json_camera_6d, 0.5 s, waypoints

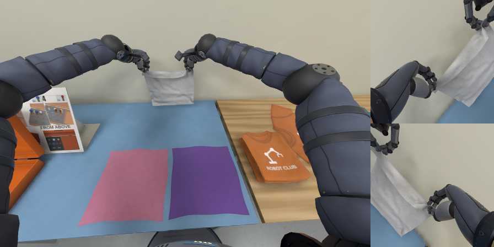R 20 -282 644, -3 37 93, -36 -87 34, 0, tips 16 44 122, 23 58 125, 6 56 124, -10 43 56, -22 42 51. L -208 -272 635, -3 38 93, -27 89 -37, 0, tips 16 -45 121, 23 -58 124, 6 -57 123, -10 -43 56, -22 -42 51. Base. Head -3 46. Camera 532, 0 -70 -72
{"right": {"position": [0.020, -0.282, 0.644], "rotation": [-0.932, 0.323, -0.163, -0.360, -0.869, 0.338], "gripper": 0.000, "thumb": [0.016, 0.044, 0.122], "index": [0.023, 0.058, 0.125], "middle": [0.006, 0.056, 0.124], "ring": [-0.010, 0.043, 0.056], "little": [-0.022, 0.042, 0.051]}, "left": {"position": [-0.208, -0.272, 0.635], "rotation": [0.963, 0.257, -0.075, -0.267, 0.890, -0.369], "gripper": 0.000, "thumb": [0.016, -0.045, 0.121], "index": [0.023, -0.058, 0.124], "middle": [0.006, -0.057, 0.123], "ring": [-0.010, -0.043, 0.056], "little": [-0.022, -0.042, 0.051]}, "base": [0.000, 0.000, 0.000], "head": [-0.051, 0.800]}

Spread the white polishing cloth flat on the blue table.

{"right": {"position": [0.019, -0.294, 0.676], "rotation": [-0.930, 0.338, -0.143, -0.365, -0.894, 0.262], "gripper": 0.000, "thumb": [0.016, 0.050, 0.120], "index": [0.022, 0.053, 0.123], "middle": [0.005, 0.053, 0.123], "ring": [-0.011, 0.043, 0.056], "little": [-0.021, 0.041, 0.051]}, "left": {"position": [-0.210, -0.286, 0.667], "rotation": [0.961, 0.272, -0.041, -0.272, 0.916, -0.294], "gripper": 0.000, "thumb": [0.016, -0.048, 0.120], "index": [0.022, -0.056, 0.123], "middle": [0.005, -0.056, 0.123], "ring": [-0.010, -0.043, 0.056], "little": [-0.022, -0.042, 0.051]}, "base": [0.000, 0.000, 0.000], "head": [-0.051, 0.800]}
